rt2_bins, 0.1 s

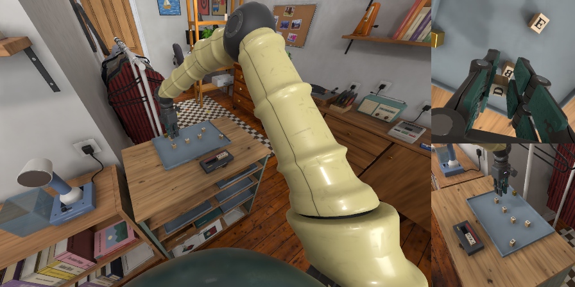R 853 36 94, 1 0 -100, -87 -50 -1, 21. Camera 132 -22 613, 73 -20 -66, -26 -97 0

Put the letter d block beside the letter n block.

0 119 120 130 127 129 160 255
